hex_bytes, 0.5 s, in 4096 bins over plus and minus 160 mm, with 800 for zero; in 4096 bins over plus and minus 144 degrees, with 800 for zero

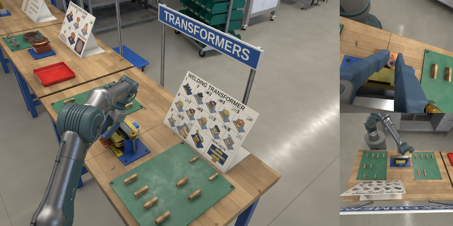R -267 843 872, -46 85 -27, -59 -7 80, 18. Base. Camera 929, 3 63 77, 100 -4 0

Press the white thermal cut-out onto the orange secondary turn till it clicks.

7BE7F786D800800800FFF800800800
